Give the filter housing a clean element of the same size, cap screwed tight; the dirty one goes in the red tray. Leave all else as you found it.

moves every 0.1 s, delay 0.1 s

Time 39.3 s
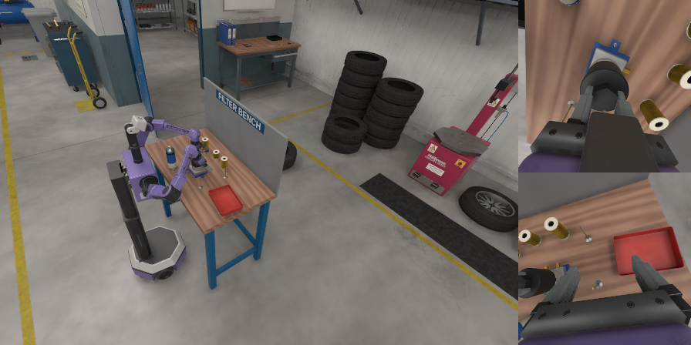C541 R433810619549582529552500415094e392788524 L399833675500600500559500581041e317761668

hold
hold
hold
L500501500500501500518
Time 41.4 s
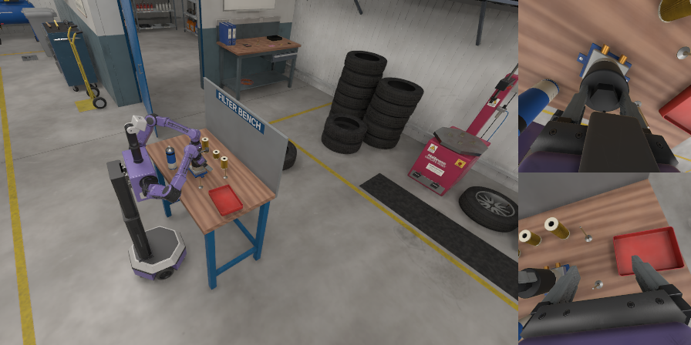C541 R433810619549582529552500415094e392788524 L399834675500600500574500433059e318764690

L500500501500572500500e506518531
L500500500500572500500
L500500500500572500500e508522529
L500500500500572500500
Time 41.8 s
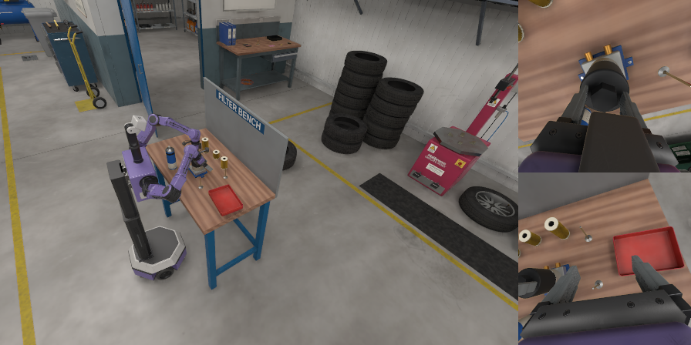C541 R433810620549582529552500415094e392788524 L399833675500600500494500400059e320771702

L500500501500571500500
L500500501500571500500e509524523
L500500500500572500500
L500500500500572500500e510527520
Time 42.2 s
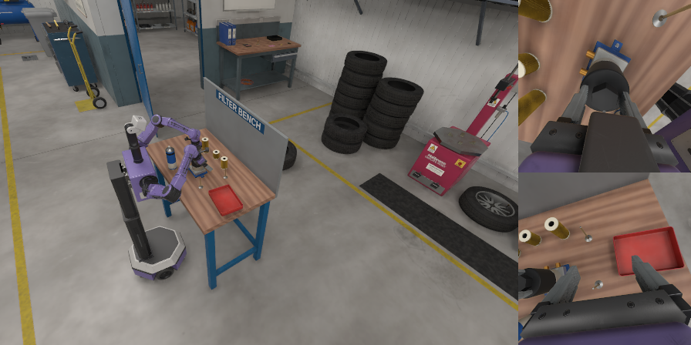C541 R433810620549582529552500415094e392788524 L399833675500600500425500434059e323778710

L500500500500572500500
L500500500500572500500e510527516
L500500500500572500500
L500500500500572500500e510528513
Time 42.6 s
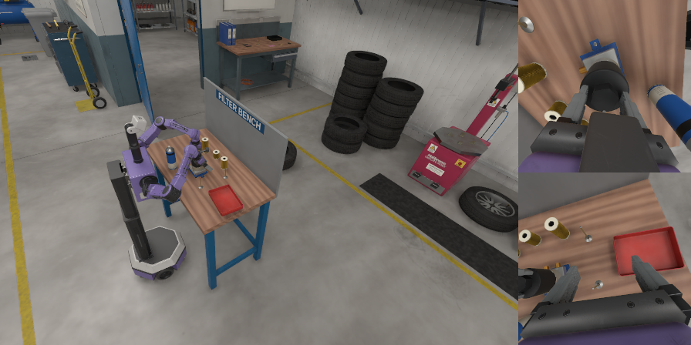C541 R433810620549582529552500415094e392788524 L399833675500600500400500509059e326787715

L500500500500572500500
L500500500500572500500e510530510
L500500500500571500500
L500500500500571500500
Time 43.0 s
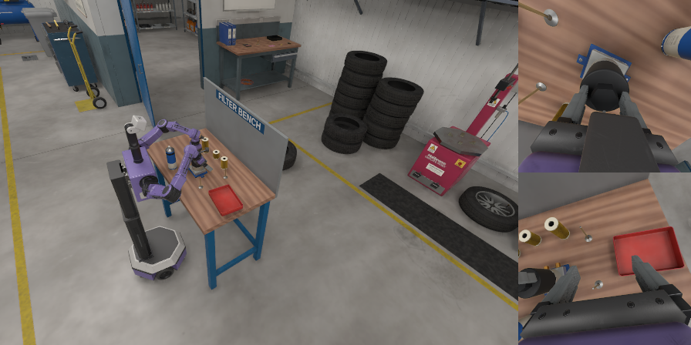C541 R433810620549582529552500415094e392788524 L399833675500600500437500577059e330796718

L500500500500571500500e511529504
L499500500500572500500
L499500500500572500500
L500500500500572500500
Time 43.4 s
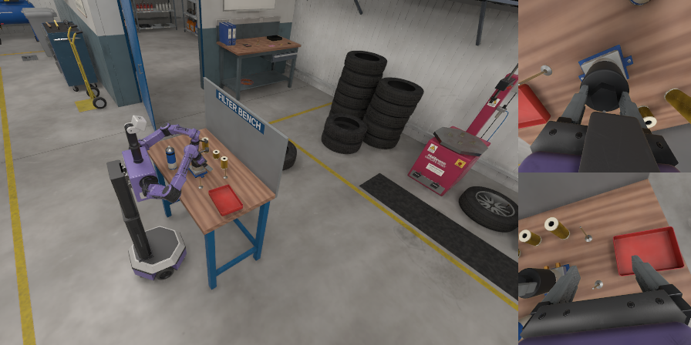C541 R433810620549582529552500415094e392788524 L399833675500600500511500599059e333804720

L500500500500572500500e505514500
L500500500500572500500
L500500500500571500500
L500500499500568500500
